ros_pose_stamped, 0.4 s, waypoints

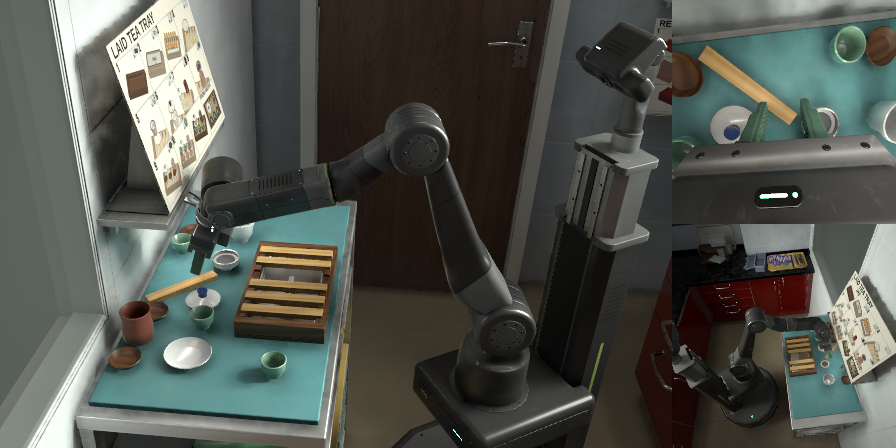R 564 -350 64, 16 -32 -93, -57 -80 17, 40. Base. Camera 884 890 927, -39 -76 -52, -90 44 2
pose: {position: {x: 0.5640, y: -0.3496, z: 0.0642}, orientation: {x: 0.940, y: -0.288, z: 0.125, w: 0.130}}
gripper: {position: 0.0403}
base: {forward: 0.0000, left: 0.0000, turn_left: 0.000}

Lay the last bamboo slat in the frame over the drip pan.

pose: {position: {x: 0.5577, y: -0.3455, z: 0.0624}, orientation: {x: 0.988, y: -0.065, z: 0.108, w: 0.087}}
